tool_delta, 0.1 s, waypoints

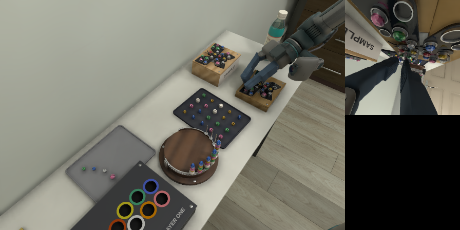R 232 510 533, -77 51 -39, 46 0 -89, 11. Base. Camera 565, 0 78 63, 100 0 0

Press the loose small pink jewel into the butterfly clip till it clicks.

R488500494500501500500 B500499500
